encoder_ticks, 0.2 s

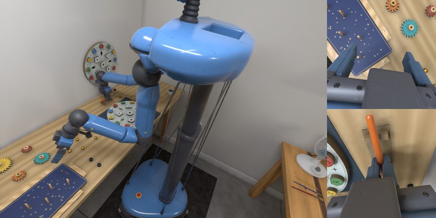R joints -14 38 47 -11 -88 -74, 628 -121 43, 0 -20 -98, 100 -2 0, 11. L joints 44 -7 133 -1 -94 1, 357 487 187, 36 38 -85, 72 -70 0, 94. Torso joints 774. Base. Camera -219 734 880, 29 -74 -61, -87 -46 15
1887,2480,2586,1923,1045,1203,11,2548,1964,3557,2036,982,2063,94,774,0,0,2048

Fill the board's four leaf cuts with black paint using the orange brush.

1900,2420,2763,1923,952,1196,0,2548,1963,3559,2036,982,2063,94,774,0,0,2048
